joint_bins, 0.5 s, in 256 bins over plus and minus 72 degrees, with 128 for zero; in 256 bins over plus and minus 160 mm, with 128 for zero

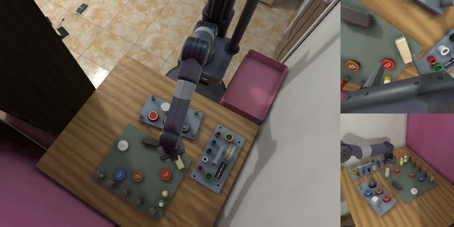R joints -9 57 51 7 65 -39, 679 118 100, 12 12 -99, -71 70 0, 72. Torso joints 472. Base. Camera 824 168 1116, -31 -14 -94, -44 90 1

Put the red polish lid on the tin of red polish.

129 158 77 127 149 129 167 128 128 128 128
